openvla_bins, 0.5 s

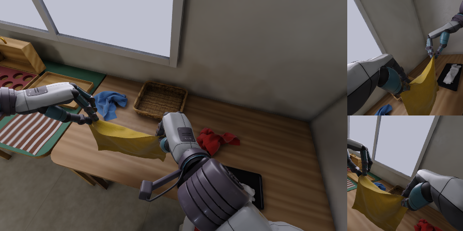R -33 60 492, -34 23 91, 3 -97 26, 0, tips 20 48 154, 30 62 155, 5 60 154. L -252 5 510, 37 46 81, -70 71 -8, 0, tips 22 -48 154, 31 -66 156, 6 -63 155. Base. Camera 777, 7 -58 -81

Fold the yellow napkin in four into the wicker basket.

134 154 113 94 111 114 0 128 128 128 128 128 128 128 128 128 127 153 115 87 123 146 0 128 128 128 128 128 128 128 128 128 128 128 128
